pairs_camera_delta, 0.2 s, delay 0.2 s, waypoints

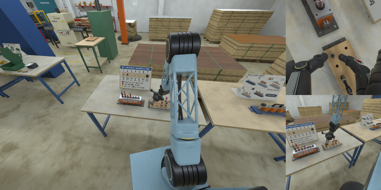R 115 67 1068, -29 44 85, 59 -62 52, 30, tips 0 -28 176, 30 124 157, 0 25 178, -30 125 157. Camera 908, 0 -71 -71

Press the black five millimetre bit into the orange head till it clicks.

position x=+0 y=+22 z=+22 rotation rx=+0.3 ry=-0.7 rz=+0.3 grip=-9 thumb thumb_x=+0 thumb_y=+5 thumb_z=+0 index index_x=+0 index_y=+0 index_z=+0 middle middle_x=+0 middle_y=-5 middle_z=+0 ring ring_x=+0 ring_y=+0 ring_z=+0
